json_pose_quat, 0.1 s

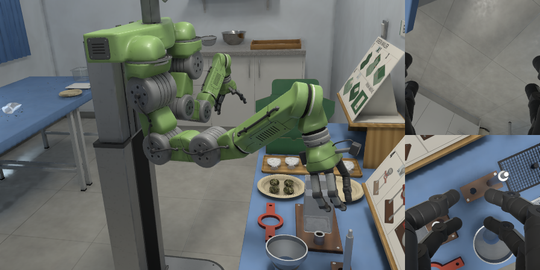R 594 -408 219, 34 -15 -93, -40 -92 0, 26, tips 18 -21 146, 18 21 146, -18 21 147, -18 -21 147. L 192 612 134, 9 33 -94, -84 -49 -25, 126, tips 18 74 147, 18 -74 147, -18 -74 147, -18 74 147. Base. Camera 469 -1221 706, -21 91 -37, 98 21 -5
{"right": {"position": [0.594, -0.408, 0.219], "rotation": [0.040, 0.961, -0.202, 0.183], "gripper": 0.026, "thumb": [0.018, -0.021, 0.146], "index": [0.018, 0.021, 0.146], "middle": [-0.018, 0.021, 0.147], "ring": [-0.018, -0.021, 0.147]}, "left": {"position": [0.192, 0.612, 0.134], "rotation": [0.169, -0.861, 0.478, 0.040], "gripper": 0.126, "thumb": [0.018, 0.074, 0.147], "index": [0.018, -0.074, 0.147], "middle": [-0.018, -0.074, 0.147], "ring": [-0.018, 0.074, 0.147]}, "base": [0.000, 0.000, 0.000]}

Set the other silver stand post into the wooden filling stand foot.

{"right": {"position": [0.600, -0.452, 0.214], "rotation": [0.043, 0.959, -0.207, 0.187], "thumb": [0.018, -0.021, 0.147], "middle": [-0.018, 0.020, 0.147], "ring": [-0.018, -0.020, 0.147]}}
